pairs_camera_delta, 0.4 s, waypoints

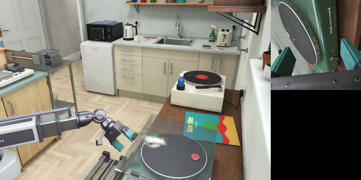R -44 252 1040, 71 70 -4, -56 60 57, 93. Base. Camera 803, -2 -91 -42

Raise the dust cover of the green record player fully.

position x=+28 y=-40 z=-36 rotation rx=-7.4 ry=+7.6 rz=-14.4 grip=+1 | base forward=+0 left=+0 turn_left=+0.0
